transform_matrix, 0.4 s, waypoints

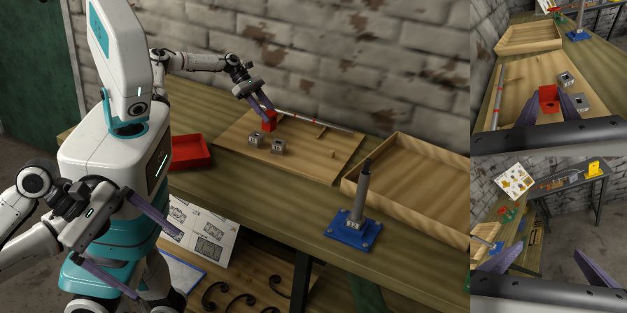R 250 -377 334, 76 0 -65, -37 -82 -43, 128. L 376 622 103, 69 -40 -61, -50 -86 0, 41. Base. Camera 502 -999 1025, -13 82 -56, 99 17 2
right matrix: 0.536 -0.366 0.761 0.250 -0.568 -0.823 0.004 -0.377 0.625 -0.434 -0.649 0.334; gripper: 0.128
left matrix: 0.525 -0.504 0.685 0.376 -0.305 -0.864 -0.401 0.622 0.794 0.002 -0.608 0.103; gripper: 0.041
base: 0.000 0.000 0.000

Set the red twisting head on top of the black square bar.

right matrix: 0.536 -0.366 0.761 0.250 -0.569 -0.823 0.005 -0.378 0.624 -0.435 -0.649 0.333
left matrix: 0.526 -0.475 0.705 0.446 -0.286 -0.880 -0.379 0.518 0.801 -0.002 -0.599 0.173; gripper: 0.001
